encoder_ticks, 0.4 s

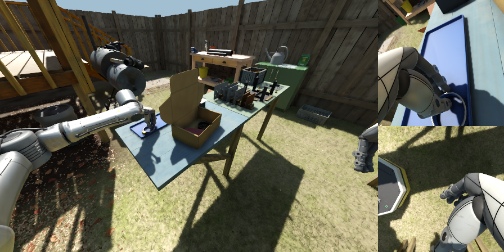R joints 58 113 -47 112 126 -104 27, 340 -521 185, -79 16 -59, 60 2 -80, 104, tips 9 -10 133, 25 112 135, 7 113 135, -11 113 131. L joints 65 56 -59 98 59 -63 42, 755 221 24, 0 0 -100, -96 29 0, 10, tips 16 -36 134, 25 -62 136, 6 -64 136, -11 -66 131. Torso joints 545. Base. Head 0 36. Camera 142 -1 460, 81 0 -58, 0 -100 0
2702,3330,1508,3324,3482,862,2357,104,9,-10,133,25,112,135,7,113,135,-11,113,131,2783,2682,1375,3163,2715,1332,2522,10,16,-36,134,25,-62,136,6,-64,136,-11,-66,131,545,0,0,2048,2047,2452

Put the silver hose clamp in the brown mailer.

2702,3330,1508,3324,3482,862,2357,104,9,-10,133,25,112,135,7,113,135,-11,113,131,2781,2681,1374,3161,2713,1334,2521,0,18,-45,134,25,-54,135,6,-54,135,-11,-57,132,545,0,0,2048,2046,2453
